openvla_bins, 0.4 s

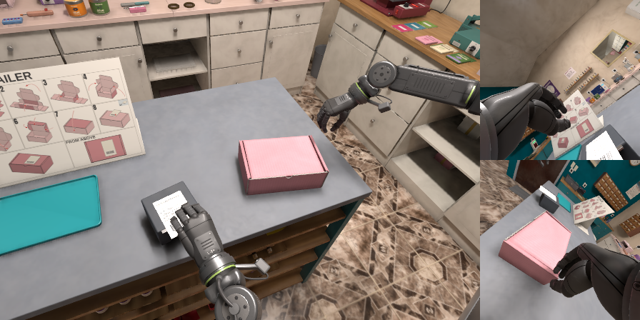R 271 -95 840, -5 66 75, -100 2 -8, 10, tips 13 28 104, 18 51 105, 3 51 105, -10 52 102, -23 53 91. L -97 113 562, -47 -17 87, 25 92 32, 10, tips 13 -28 105, 18 -51 106, 3 -51 105, -10 -51 103, -23 -53 91. Base. Camera 685, 5 -66 -75

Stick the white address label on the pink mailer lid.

127 128 128 128 128 128 32 128 128 128 128 128 128 128 128 128 128 128 128 128 128 128 127 128 128 128 128 128 33 128 128 128 128 128 128 128 128 128 128 128 128 128 128 128 124 123 133
